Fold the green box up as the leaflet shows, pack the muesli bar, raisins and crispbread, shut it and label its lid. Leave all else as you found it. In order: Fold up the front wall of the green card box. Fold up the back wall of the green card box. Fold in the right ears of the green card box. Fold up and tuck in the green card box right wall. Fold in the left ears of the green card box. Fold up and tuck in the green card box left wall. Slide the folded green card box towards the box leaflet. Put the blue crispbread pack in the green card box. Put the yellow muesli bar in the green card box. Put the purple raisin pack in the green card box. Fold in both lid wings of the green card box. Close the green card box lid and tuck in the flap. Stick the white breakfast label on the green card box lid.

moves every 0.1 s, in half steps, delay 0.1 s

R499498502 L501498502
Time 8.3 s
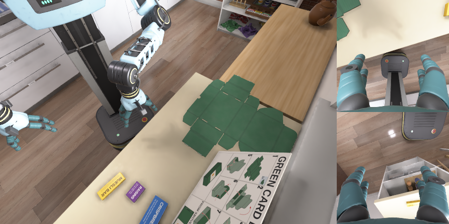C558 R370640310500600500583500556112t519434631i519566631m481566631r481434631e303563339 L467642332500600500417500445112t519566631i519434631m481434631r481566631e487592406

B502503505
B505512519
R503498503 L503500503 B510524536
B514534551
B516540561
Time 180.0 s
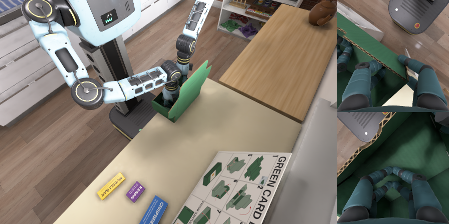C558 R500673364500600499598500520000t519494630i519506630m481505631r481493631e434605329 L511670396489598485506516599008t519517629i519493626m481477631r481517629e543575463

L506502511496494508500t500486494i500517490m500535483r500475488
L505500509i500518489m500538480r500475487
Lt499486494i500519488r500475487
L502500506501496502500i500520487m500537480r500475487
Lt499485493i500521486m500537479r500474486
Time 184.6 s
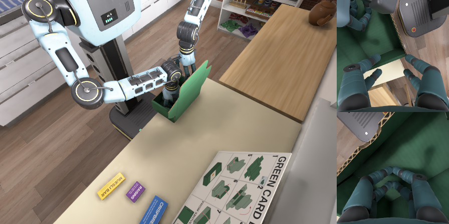C558 R500673364500600499598500520000t519494630i519506630m481505631r481493631e434605329 L518652396500600500452500588050t519533631i519467631m481467631r481533631e543566461

L525500496500456500500e500496503
L523502497500458500500
L520508497502466499500
L513516497502478499500
L506522498500488500500
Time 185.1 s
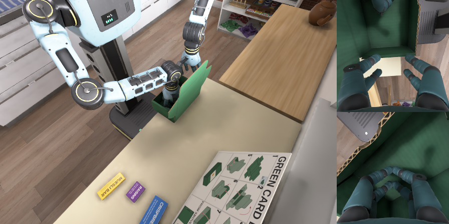C558 R500673364500600499598500520000t519494630i519506630m481505631r481493631e434606329 L523653396500600500425500566050t519533631i519467631m481467631r481533631e543567462

L502524499500496500500
L500524500
L500526500
hold
Li500501501
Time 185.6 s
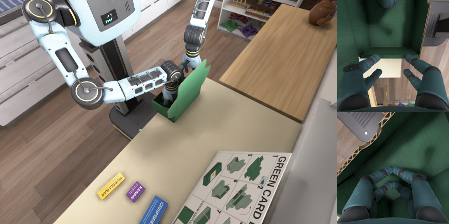C558 R500673364501600499598500520000t519494630i519506630m481505631r481493631e434606329 L523656396499600499422500563050t519533630i519466630m481467631r481533631e543568462

hold
hold
R499506498500496500500 L503508500
R499490498497492500500 L502492503m500501500r500499500
R504486499495480497500t500501500i500497499m500497499r500504499 L506476511500508497500i500501501r500499500
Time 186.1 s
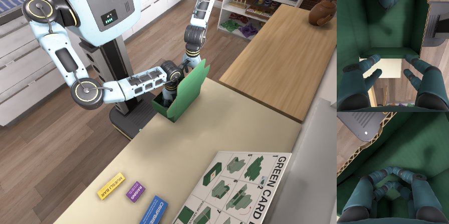C558 R500673364501600499598500522000t519494630i519506630m481505631r481493631e434606329 L524655396499600499422500563050t519534631i519467631m481467631r481533631e543568462

R510486500489470493500t500496500i500503500m500503499r500498499 L506462523498516497500i500501501
R508488504485464491500t500488501i500512501m500513500r500489500 L509458541496526495500t500496499i500507499m500507499r500493499
R508492504484462490500t500494500i500507500m500507500r500494500 L515464554496534495500t500499500i500501500m500501500r500499500
R511496501485460491500t500487500i500515500m500515500r500485500 L520470558493538495500t500496499i500506499m500506499r500494499e496480572
R513498500485460491500t500496500i500506500m500506500r500494500 L520474558495538497500t500500501i500501500m500500501r500499500
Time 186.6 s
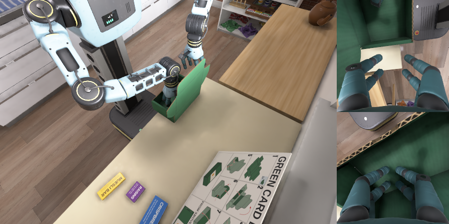C558 R503670364508599490588497547015t519484631i519515631m481515631r481485631e435603328 L527648404502600496437504577044t519531631i519471631m481471631r481529631e543564475

R513498500485462491500t500487500i500514500m500514500r500486500 L520474558493538495500t500499500i500499500m500499500r500501500
R510498500484462490500t500495500i500505500m500506500r500495500 L520474558495538497500i500500501m500500501r500500501
R510496500484462490500t500487500i500513500m500513500r500487500 L519474559495538497500t500498500i500499500m500499500r500501500
R512498499485462491500t500496500i500505500m500505500r500495500 L519476556495538497500t500499500i500501500m500501500r500499500
R518498494488468491500t500491500i500510500m500510500r500490500 L519476556493538495500t500496500i500507499m500506499r500494499
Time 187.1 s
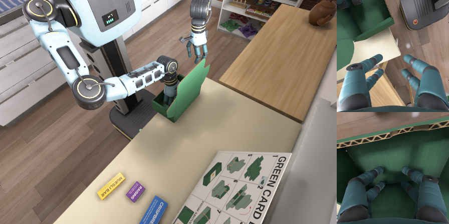C558 R506670363518597483572498569041t519471631i519528631m481528631r481472631e436601328 L532642416502599490460510591042t519529631i519471631m481471631r481528631e540563491

R523498484491476495500 L518476552493536495500t500500501i500501500m500501500r500499500
R524498466495486497500 L511484537498526497500t500499500r500501500
R522500450 L504492518i500497500
R519500437e492484486
R517500431e490482485 Li500499500
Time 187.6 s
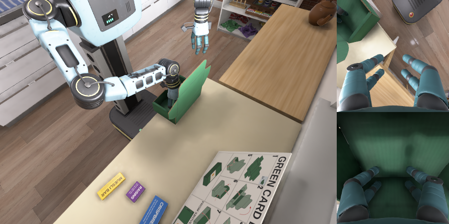C558 R512670355524595481561500579055t519465631i519535631m481536631r481465631e436599326 L535638424502599486479514597039t519528631i519472631m481473631r481528631e534565506

R515500429
R514498430499500498500
R515498429
R513498429
R514500430
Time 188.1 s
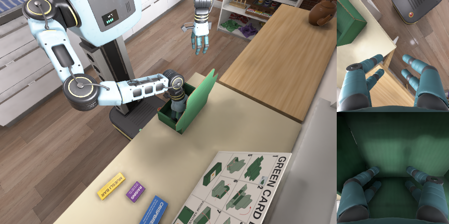C558 R516670339524595481561500579055t519465631i519536631m481536631r481464631e434596323 L535638424502599487479513597039t519528631i519472631m481473631r481528631e534565506

R514500430
R514500433
R509496444
R495488471502502503500
R480474498508506507500
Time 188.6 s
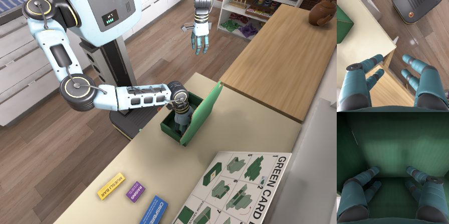C558 R518669326524595481562500579055t519465631i519536631m481536631r481464631e433595322 L535638424502599487479513597039t519528631i519472631m481473631r481528631e534565506

R471454515514512514500
R472436520519516521500
R472426520523520525500
R468422515525522526500t500501500i500498500m500498500r500502500e511466494
R450432504523526520500i500499500m500499500r500501500
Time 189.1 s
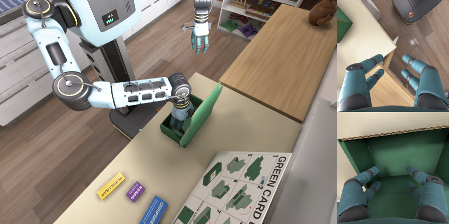C558 R512656330508599493571499570055t519465631i519535631m481536631r481465631e433589320 L535638424502599487479513597039t519528631i519472631m481473631r481528631e534565506

R430442489517532512500
R412458475511536504500t500504499i500494499m500494499r500506499
R401468466508540497500t500503500i500497500m500497500r500503500
R396474462505540493500t500504500i500495500m500495500r500505500
R395476461505542493500i500499500m500498500r500501500
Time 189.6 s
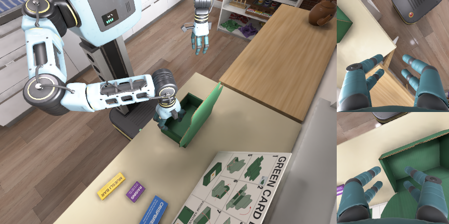C558 R494646325506600501587495548047t519468631i519531631m481532631r481469631e415585313 L535638424502599487479513597039t519528631i519472631m481473631r481528631e534565506

R395476461503542495500t500503500i500495500m500495500r500505500
R398476461503542495500t499500500i500499500m500499500r500501500
R398476461503540495500t500503499i500494499m500494499r500506499
R399476463503540495500t499500500i500499500m500499500r500501500
R406478465503536495500t500503499i500495499m500495499r500505499
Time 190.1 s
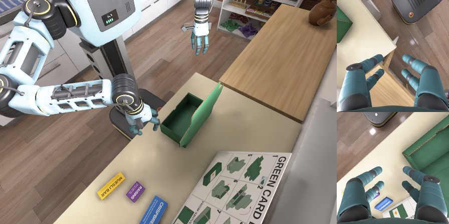C558 R471641316512599501598489519039t518471630i519527630m481527631r481473631e389580312 L535638424502599487479513597039t519528631i519472631m481473631r481528631e534565506

R421482471503532495500t500501501i500501501m500501501r500499501
R448488483503520498500
hold
Rm500501500r500499500
hold
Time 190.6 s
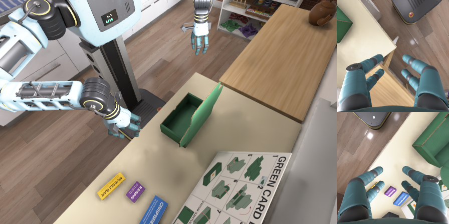C558 R461638312514599501599486504039t518472631i519528631m481528631r481472631e377576314 L535638424502599487479513597039t519528631i519472631m481473631r481528631e534565506

hold
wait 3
L498500504
R500498503
hold
hold
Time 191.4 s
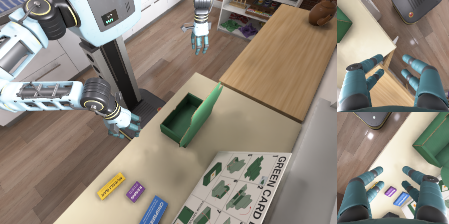C558 R461638312514599501599486504039t518472631i519528631m481528631r481472631e377577314 L535639424502599487479513597039t519528631i519472631m481473631r481528631e534565506

hold
R527508505500516503500t500499500i500501500m500501500r500499500
R552518507501530504500t500498500i500502500m500502500r500498500e565518482
R573526511501540507500
R578528512502542509500t500497500i500503500m500502500r500497500
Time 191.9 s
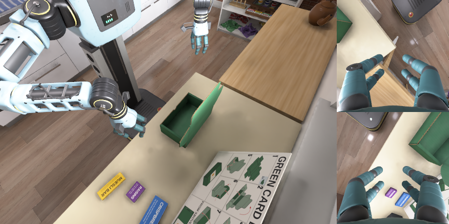C558 R468641313511599500599489489042t518471631i519529631m481529631r481471631e386579312 L535639424502599487479513597039t519528631i519472631m481473631r481528631e534565506

R580528514502544509500t500498500m500502500
R578526512502544506500t500498500i500503500m500503500r500497500
R578526512502544506500m500502500r500498500 L498498501
R578528512502542506500t500498500i500502500m500502500r500498500
R577528513501542507500
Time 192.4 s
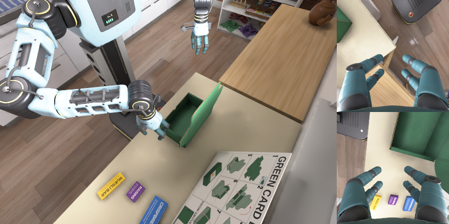C558 R486647315504600500590496457047t518468631i519532631m481532631r481468631e408586312 L535638424502599487479513597039t519528631i519472631m481473631r481528631e534565506

R570530511501540507500
R550534509501528504500m500501500
R527536505501516502500
R508534501
R500528500
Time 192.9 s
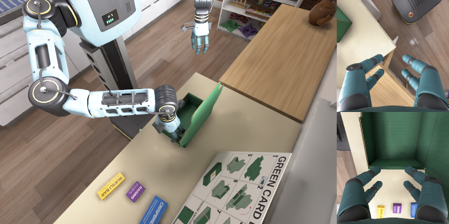C558 R497654317499600500580501440049t518467631i519532631m481533631r481468631e421589315 L535639424502599487479513597039t519528631i519472631m481473631r481528631e534565506

R497522500
R494528499
R496528498i500501500
hold
R496526498
